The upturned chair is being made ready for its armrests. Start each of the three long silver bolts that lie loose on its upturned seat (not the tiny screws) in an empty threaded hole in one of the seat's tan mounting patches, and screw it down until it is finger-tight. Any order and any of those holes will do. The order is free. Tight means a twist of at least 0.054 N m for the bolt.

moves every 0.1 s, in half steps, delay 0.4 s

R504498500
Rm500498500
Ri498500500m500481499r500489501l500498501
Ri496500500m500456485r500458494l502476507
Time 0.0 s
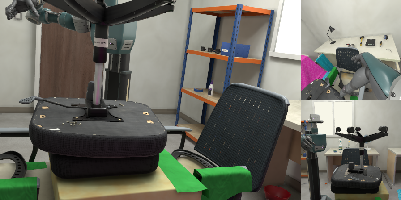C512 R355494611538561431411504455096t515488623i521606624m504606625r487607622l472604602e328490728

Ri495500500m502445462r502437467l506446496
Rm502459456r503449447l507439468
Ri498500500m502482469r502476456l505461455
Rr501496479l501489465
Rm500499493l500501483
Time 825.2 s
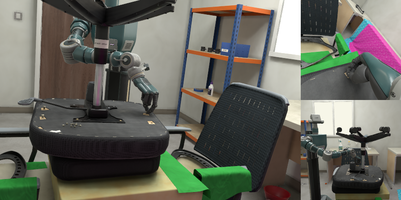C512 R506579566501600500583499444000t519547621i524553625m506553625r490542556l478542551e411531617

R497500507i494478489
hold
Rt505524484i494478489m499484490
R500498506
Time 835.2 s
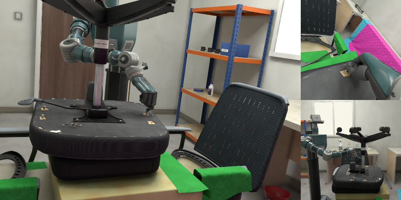C512 R504577563500600500583500444000t534564609i521549620m506543574r490541566l479539559e410530616

hold
hold
hold
Rt493484511i500514506
Rt493476513
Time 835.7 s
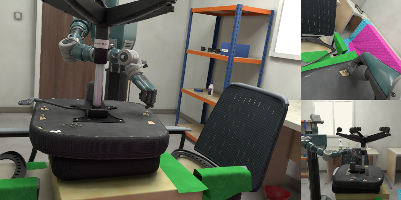C512 R504575564500600500583500444000t534564609i520547618m506543574r490541566l479539559e410529616

Rt493477512i500514505
Rt495479508i501509503
Rt497481504
Rt499485502
hold
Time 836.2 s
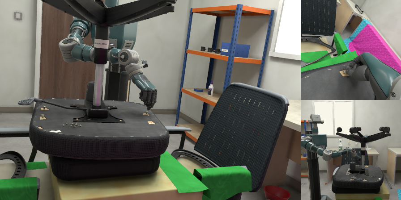C512 R504575564500600500583500444000t528545620i520560624m506543574r490541566l479539559e410529616

Rt500496500
hold
hold
hold
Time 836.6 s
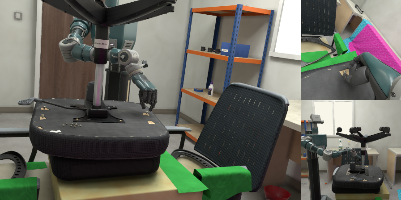C512 R504575563500600500583500444013t526526624i521565626m506543574r490541566l479539559e410529616

hold
hold
hold
R497500501
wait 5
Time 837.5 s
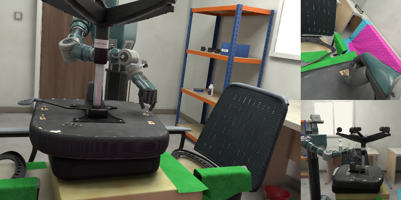C512 R504575563500600500583500444014t526525624i521565626m506543574r490541566l479539559e410529616

hold
hold
hold
R503494508
R507492514
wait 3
Rt489498500i495504500
Rt489492500i495511500
